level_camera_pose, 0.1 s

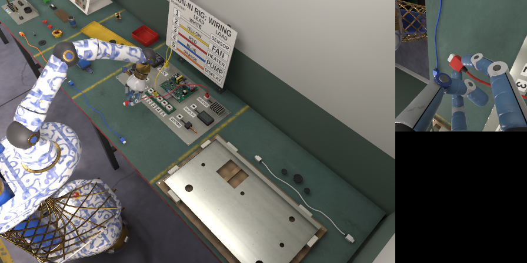R -323 1205 981, -44 87 -24, 84 49 25, 22, tips 0 28 100, 15 1 146, -14 0 146. Base. Camera 2118, 0 83 56, 100 0 0
R419801495456587476584549525022t500500500i500500500m500500500 B500500500

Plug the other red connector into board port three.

R421794496471591470588537529008i481498491m520498490
